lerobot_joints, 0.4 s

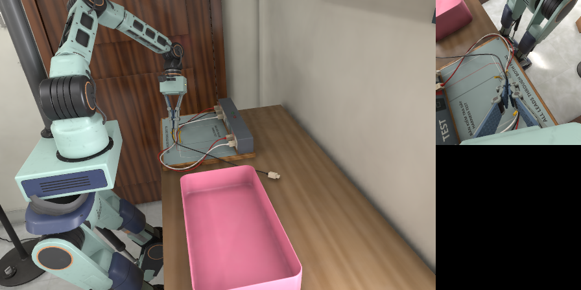R joints -87 56 -42 93 24 72 -37, 275 332 82, -13 -46 -88, -96 27 0, 3. Torso joints 356. Base. Camera 293 -805 621, 11 86 -50, 98 -17 -7
{"j1.pos": -87.4, "j2.pos": 55.5, "j3.pos": -42.3, "j4.pos": 92.8, "j5.pos": 24.3, "j6.pos": 71.7, "j7.pos": -36.8, "grip.pos": 2, "t1.pos": 355.8, "forward.pos": 0.0, "left.pos": 0.0, "turn_left.pos": 0.0}

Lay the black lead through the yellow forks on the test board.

{"j1.pos": -86.3, "j2.pos": 43.8, "j3.pos": -37.7, "j4.pos": 112.0, "j5.pos": 29.5, "j6.pos": 44.5, "j7.pos": -52.6, "grip.pos": 0, "t1.pos": 355.8, "forward.pos": 0.1, "left.pos": 0.0, "turn_left.pos": 0.0}
